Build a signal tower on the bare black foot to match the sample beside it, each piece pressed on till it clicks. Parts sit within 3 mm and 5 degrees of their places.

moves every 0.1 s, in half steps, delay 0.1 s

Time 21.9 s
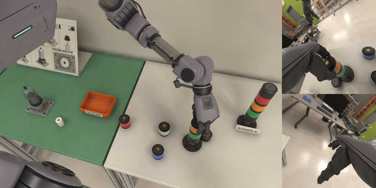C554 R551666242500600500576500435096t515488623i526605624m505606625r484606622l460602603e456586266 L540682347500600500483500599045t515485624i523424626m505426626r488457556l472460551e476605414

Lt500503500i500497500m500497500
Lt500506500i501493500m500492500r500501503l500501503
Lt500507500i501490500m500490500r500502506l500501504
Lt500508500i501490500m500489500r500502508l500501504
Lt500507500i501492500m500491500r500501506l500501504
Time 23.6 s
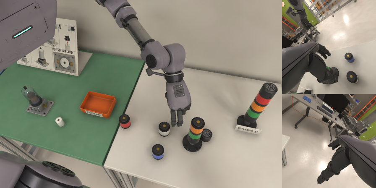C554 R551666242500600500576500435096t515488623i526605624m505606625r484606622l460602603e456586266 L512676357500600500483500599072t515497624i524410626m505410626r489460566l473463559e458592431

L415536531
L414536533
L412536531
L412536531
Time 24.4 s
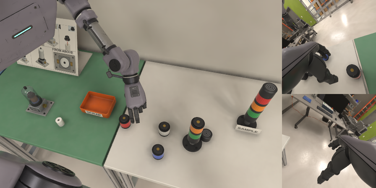C554 R551666242500600500576500435096t515488623i526605624m505606625r484606622l460602603e456586266 L473693371501600500483500599072t515497624i524410626m505410626r489460566l473463559e427585428

L450548519
L471548510500502503500
L488538505
L497524500
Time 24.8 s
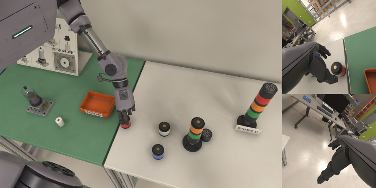C554 R551666242500600500576500435096t515488623i526605624m505606625r484606622l460602603e456586266 L466703373500600500484500599072t515497624i524410626m505410626r489460566l473463559e425589424

hold
L500502500
hold
hold
L503514500500498500500
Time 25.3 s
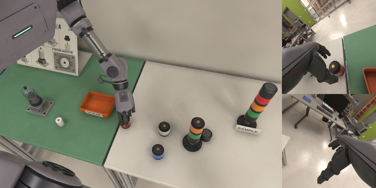C554 R551666242500600500576500435096t515488623i526605624m505606625r484606622l460602603e456586266 L465704373500600500484500599072t515497624i524410626m505410626r489460566l473463559e426589423

L504528502t500499500m500502500
L503538500i500499500m500501500
L500542500t500494500i500502500m500503499r500500499
L499534499t500499500i500500499m500501500r500499500
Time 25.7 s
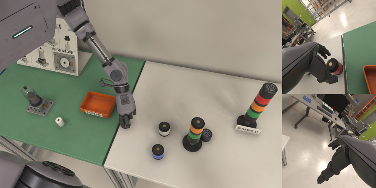C554 R551666242500600500576500435096t515488623i526605624m505606625r484606622l460602603e456586266 L466712373500600500483500599069t515495624i524410626m505412625r489460566l473463559e429595420

L500522500t500497500i500503500m500503500
L501510501i500504500r500500501
L501502501501500499500t500490500i500505501m500505500r500500499l500500499
L500500500t500499500i500501500m500501500r500501500l500500501
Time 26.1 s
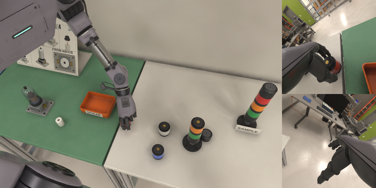C554 R551666242500600500576500435096t515488623i526605624m505606625r484606622l460602603e456586266 L466715374500600500483500599061t515491625i524414626m505415625r489460566l473463559e430596418

Lt500498500i500502500m500503500l500500501
Lt500498500i500505500m500505500r500500501
Lt500493500i499509500m500509500
Lt500490500i499510500m500511500
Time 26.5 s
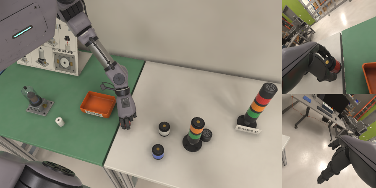C554 R551666242500600500576500435096t515488623i526605624m505606625r484606622l460602603e456586266 L466715373500600500483500599051t515486625i524419626m505421625r489460566l473463560e430596418

Lt500489500i499511500m500505500
Lt500502500i500501500
Lt501490498i500506498m500505498r500500498l500500499
Lt502477494i499512497m500511496r500500497l500500497
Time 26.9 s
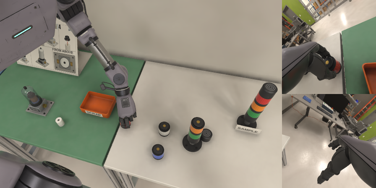C554 R551666242500600500576500435096t515488623i526605624m505606625r484606622l460602603e456586266 L466715373500600500483500599044t515484625i523424626m505426625r489460566l473463560e429596418

Lt503468491i499516496m500514495r500500497
L500500500r500500497l500500497
Lt503469491i499518496m500516495r500500497l500500498
L500490500r500500497l500500498
L503472500r500500497l500500498
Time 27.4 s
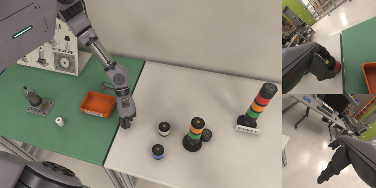C554 R551666242500600500576500435096t515488623i526605624m505606625r484606622l460602603e456586266 L466715373500600500483500599041t515481624i523425625m505427625r489460561l473463556e429596418

L513452496
L527438491m500515496r500499497l500499498
L546434482t503470492i499517497m500514496l500499498
L568434476
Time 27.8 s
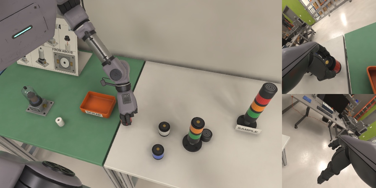C554 R551666242500600500576500435096t515488623i526605624m505606625r484606622l460602603e456586266 L470704372500600501483499599040t515481624i523425625m505427625r488459558l473462553e428590424

L582436471t503472492i499516497r500499499l500499498
L584440470r500499499
L585440469t502474493i499515497m500513496r500499499l500499499
L584442470r500499499l500499499
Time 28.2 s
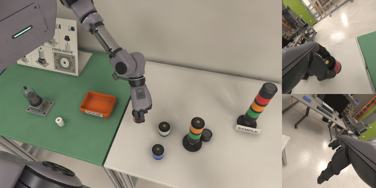C554 R551666242500600500576500435096t515488623i526605624m505606625r484606622l460602603e456586266 L488689366500600501483499599041t515481624i523425626m505427625r488458556l472461551e439590429

L586440470
L585442471
L586440470t503475494m500512496
L584440470
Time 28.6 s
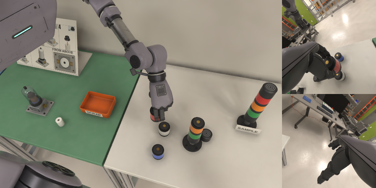C554 R551666242500600500576500435096t515488623i526605624m505606625r484606622l460602603e456586266 L505678360500600500483500599041t514481624i523425626m505427625r488457556l472460550e452589433

L584440470
L586440470
L584446470
L586450467
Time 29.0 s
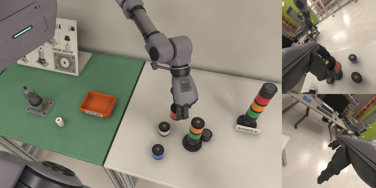C554 R551666242500600500576500435096t515488623i526605624m505606625r484606622l460602603e456586267 L526663352500600501483499599041t515482624i523425626m505427625r488457556l472460550e478585435

L572478475
L550518484
L523538490497500500500t503474493
L509532495
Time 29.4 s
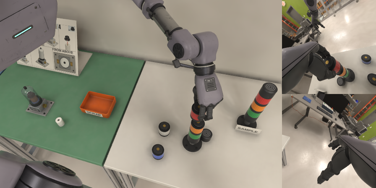C554 R551666242500600500576500435096t515488623i526605624m505606625r484606622l460602603e456586266 L539662348500600500483500599041t515482624i523425626m505427625r488457556l472460550e483592428

L503520500
hold
Lt503473493m500513496
hold
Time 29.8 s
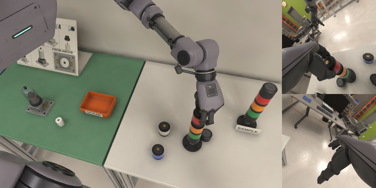C554 R551666242500600500576500435096t515488623i526605624m505606625r484606622l460602603e456586266 L540665347500600499483501599041t515481624i523425626m505427625r488457556l472460550e482594426

hold
L500502500
L501506499503500500500
L501510499
L500510500
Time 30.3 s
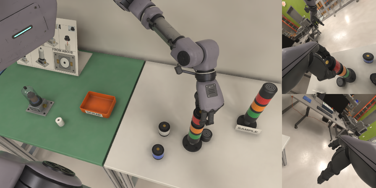C554 R551666242500600500576500435096t515488623i526605624m505606625r484606622l460602603e456586266 L540666347500600500483500599041t515481624i523425626m505427625r488457556l472460550e481596424

L499510501
L500510500
L500512500
L500512500
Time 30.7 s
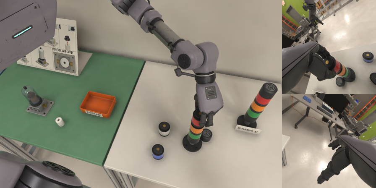C554 R551666242500600500576500435096t515488623i526605624m505606625r484606622l460602603e456586266 L540669347500600501483499599041t515481624i523425626m505427625r488457556l472460550e480598423

L500510500
L500510500
L500514500
L499516501
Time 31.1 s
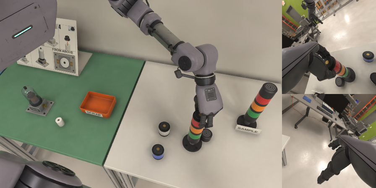C554 R551666242500600500576500435096t515488623i526605624m505606625r484606622l460602603e456586266 L540670347500600500483500599041t515482624i523425625m505427625r488457556l472460550e479599421

L499500501t502471493i499515497
L499498501i499515497m500513496
Li499516497
hold
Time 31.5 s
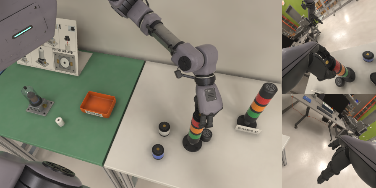C554 R551666242500600500576500435096t515488623i526605624m505606625r484606622l460602603e456586266 L540670347500600501483499599041t515482624i523425626m505427625r488457556l472460550e480599422

hold
hold
L500498503
hold
L500496500t503473493
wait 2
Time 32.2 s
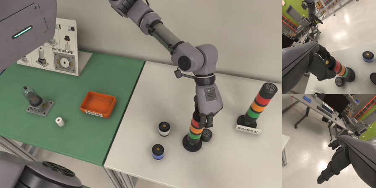C554 R551666242500600500576500435096t515488623i526605624m505606625r484606622l460602603e456586266 L540670347500600500483500599041t515482624i523425626m505427625r488457556l472460550e480598422

L501498501t502480496i499512498m500510497
L501500501t501493499i500504499m500504499
L500502500t500501500i500499500m500499500
hold
Li500499500m500499500
Lt500501500i500499500m500499500
Lt500502500i500497500m500497500
Lt500506500i501494500m500493500r500501503l500501503
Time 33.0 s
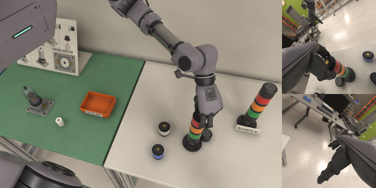C554 R551666242500600500576500435096t515488623i526605624m505606625r484606622l460602603e456586266 L540670347500600501483499599047t515485625i523422626m505424625r488457556l472460550e480598422

Lt500508500i501492500m500491500r500501505l501502505
Lt500509500i501491500m500490500r500501505l501502506
Lt500508500i501492500m500491500r500501506l500501505
Li500496500r500501505l500500504
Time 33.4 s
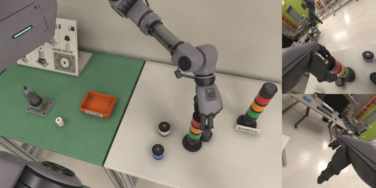C554 R551666242500600500576500435096t515488623i526605624m505606625r484606622l460602603e456586266 L540670347500600501483499599067t515494625i524411626m505413625r488459562l473462557e480599422

L501488501500494500500r500501504
L501470501499486501500r500501502
L506452503499480501500
L510438505500478500500
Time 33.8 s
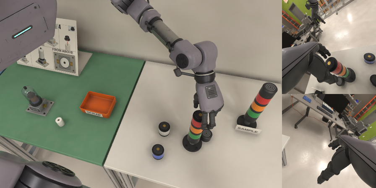C554 R551666242500600500576500435096t515488623i526605624m505606625r484606622l460602603e456586266 L540664347499600500474500597072t515497625i524410626m505410625r489460566l473462559e481594426

L525460510500484500500
L544498519
L551542521
L543570518
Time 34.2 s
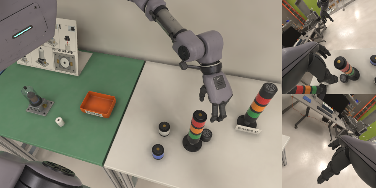C554 R551666243500600500576500435096t515488623i526605624m505606625r484606622l460602603e456586266 L549663351499600500467500594072t515497625i524410626m505410625r489460566l473462559e486591428

L531586513
L522590510
L515592505
L508592503
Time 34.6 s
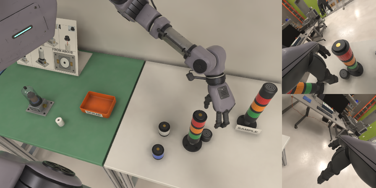C554 R551666242500600500576500435096t515488623i526605624m505606625r484606622l460602603e456586267 L554683353499600500467500594072t515497625i524410626m505410625r489460566l473462559e484603414

L506592503
L503592500
L500580500
L500566500
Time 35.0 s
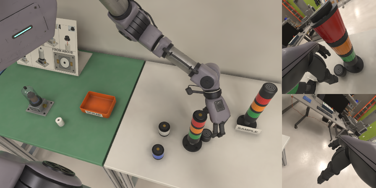C554 R551666242500600500576500435096t515488623i526605624m505606625r484606622l460602603e456586266 L555702353499600500467500594072t515497625i524410626m505410625r489460566l473462559e486610400

L500548500
L500530500
L500518503
hold
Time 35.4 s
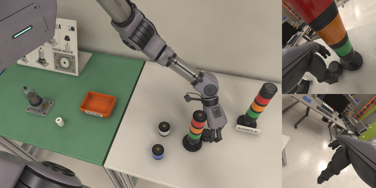C554 R551666242500600500576500435096t515488623i526605624m505606625r484606622l460602603e456586266 L555710353499600500467500594072t515497625i524410626m505410625r489460566l473462559e489612394

hold
hold
L500510500
L501522501500500497500t500499500m500502500
L501530499i500499500m500501500
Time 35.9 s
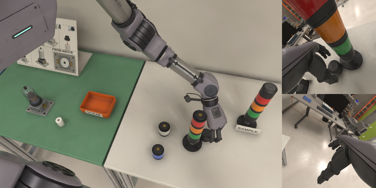C554 R551666242500600500576500435096t515488623i526605624m505606625r484606622l460602603e456586266 L555712354500600500467500594072t515497625i524410626m505410625r489460566l473462559e490612392

L500534500t500493500i500502500m500503500r500500499
L501526499t500499500i500500499m500501500r500500501
L503518500t500497500i500503500m500503500r500500501
L501510501t500500499i500499500m500501500
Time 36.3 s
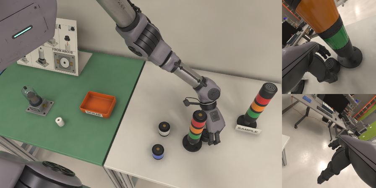C554 R551666242500600500576500435096t515488623i526605624m505606625r484606622l460602603e456586266 L555718353501600500467500594067t515493625i524411625m505412625r489460566l473462559e495612385

Lt501489499i500505500m500506499r500500498l500500499
Lt500499500i500501500m500501500r500500499l500500501
Lt500499500i500504500m500502500l500500501
Lt499499500i499506500m500504500r500500501
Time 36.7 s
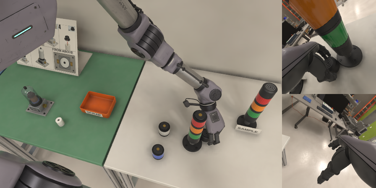C554 R551666242500600500576500435096t515488623i526605624m505606625r484606622l460602603e456586266 L555719354501600500467500594059t515489624i524413625m505416625r489460565l473462559e495612385

Lt500494500i499509500m500508500
Lt500490500i499511500m500510500
Lt500489500i499511500m500511500
Lt500496500i500502500m500501500l500500499
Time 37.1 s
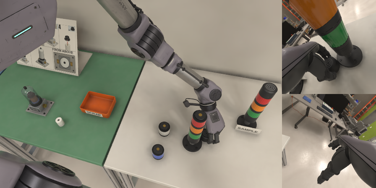C554 R551666242500600500576500435096t515488623i526605624m505606625r484606622l460602603e456586266 L555719354501600500467500594045t515484624i523423626m505424625r489460566l473462560e495612385

Lt501485497i500506498m500505498r500500498l500500498
Lt502472493i499511497m500510496r500500497l500500497
Lt503470492i499515497m500513496
Lt503469491i499518496m500516495r500500497l500500498
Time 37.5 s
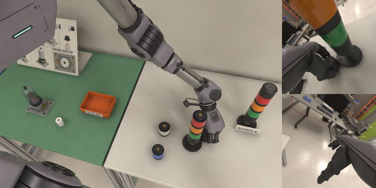C554 R551666242500600500576500435096t515488623i526605624m505606625r484606622l460602603e456586266 L555719354501600500467500594042t515481624i523423625m505425625r489460563l473462557e495612385

Lr500500497l500500498
Ll500500498
Lr500500497l500500498
L500496500
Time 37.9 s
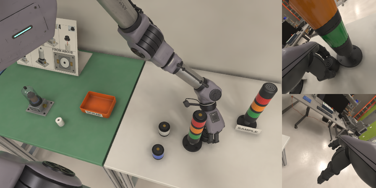C554 R551666242500600500576500435096t515488623i526605624m505606625r484606622l460602603e456586266 L555719354501600500467500594042t515481624i523424625m505425625r489460560l473462555e495612385

L500482500r500499497l500499498
L500464500
L500444503
L501426501r500499499l500499498
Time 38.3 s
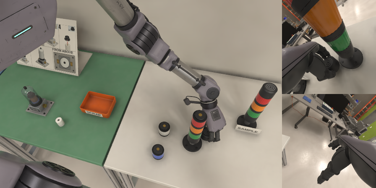C554 R551666242500600500576500435096t515488623i526605624m505606625r484606622l460602603e456586266 L555711354501600500467500594042t515481624i523424625m505425625r488459557l473461553e489612393

L500412500499498501500
L500400500
L500398500t504470491r500499499l500499499
L500396500
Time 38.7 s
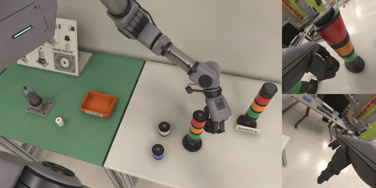C554 R551666242500600500576500435096t515488623i526605624m505606625r484606622l460602603e456586266 L555690354500600500466500594042t515481624i523424625m505425625r488458556l472460551e484606409

L500400500
L501398501
L501398501
L500396500
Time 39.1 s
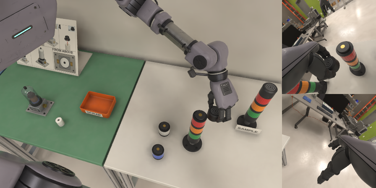C554 R551666242500600500576500435096t515488623i526605624m505606625r484606622l460602603e456586266 L555668354501600500466500594042t515481624i523423625m505425625r488457556l472460551e488593424

L492398497500500500500
L479410492
L454448479
L433486471
